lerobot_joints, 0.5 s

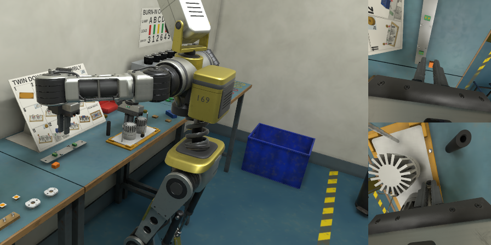R joints 45 45 -69 116 -119 83 -24, 352 -134 30, 0 16 -99, 100 -2 0, 9. L joints 87 51 -98 108 -95 81 -33, 421 210 124, 0 1 -100, -100 3 0, 17. Torso joints 440. Base. Camera -421 1150 713, 33 -86 -38, -90 -41 13
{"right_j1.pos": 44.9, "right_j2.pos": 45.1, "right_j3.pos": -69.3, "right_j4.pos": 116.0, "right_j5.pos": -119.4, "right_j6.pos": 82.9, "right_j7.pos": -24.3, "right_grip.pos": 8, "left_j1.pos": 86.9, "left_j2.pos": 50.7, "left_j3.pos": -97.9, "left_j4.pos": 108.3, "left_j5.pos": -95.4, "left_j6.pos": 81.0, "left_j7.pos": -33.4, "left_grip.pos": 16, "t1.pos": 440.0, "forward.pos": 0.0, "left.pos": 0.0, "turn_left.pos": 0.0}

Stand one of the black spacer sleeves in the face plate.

{"right_j1.pos": 44.9, "right_j2.pos": 45.1, "right_j3.pos": -69.3, "right_j4.pos": 116.0, "right_j5.pos": -119.4, "right_j6.pos": 82.9, "right_j7.pos": -24.3, "right_grip.pos": 22, "left_j1.pos": 86.9, "left_j2.pos": 50.7, "left_j3.pos": -97.9, "left_j4.pos": 108.3, "left_j5.pos": -95.5, "left_j6.pos": 81.0, "left_j7.pos": -33.4, "left_grip.pos": 16, "t1.pos": 440.1, "forward.pos": -0.1, "left.pos": 0.0, "turn_left.pos": 0.0}
